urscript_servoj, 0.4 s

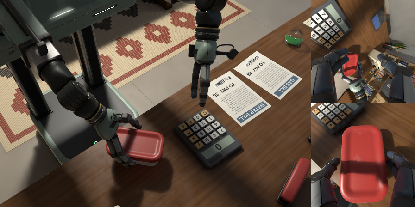R joints -1 78 44 29 -53 37, 619 -66 61, 44 39 -81, 67 -75 0, 111, tips 0 -64 145, 12 64 147, -12 63 147. L joints 5 98 124 31 -72 131, 702 104 233, 44 -45 -77, 60 -50 63, 70, tips 0 44 146, 12 -43 146, -12 -43 147. Torso joints 603. Camera 1029 -300 859, -48 38 -79, 62 78 -1
servoj([-0.0181, 1.3686, 0.044, 0.5020, -0.9186, 0.6401]) # right
rq_move(31) # right
set_thumb([0.000, -0.064, 0.145]) # right
set_index([0.012, 0.064, 0.147]) # right
set_middle([-0.012, 0.063, 0.147]) # right
servoj([0.0812, 1.7034, 0.124, 0.5356, -1.2627, 2.2934]) # left
rq_move(114) # left
set_thumb([0.000, 0.044, 0.146]) # left
set_index([0.012, -0.043, 0.146]) # left
set_middle([-0.012, -0.043, 0.147]) # left
set_torso([0.603])

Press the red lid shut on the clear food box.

servoj([-0.0115, 1.4651, 0.035, 0.4386, -1.0350, 0.7081]) # right
rq_move(32) # right
set_index([0.012, 0.063, 0.147]) # right
set_index([0.012, -0.043, 0.147]) # left
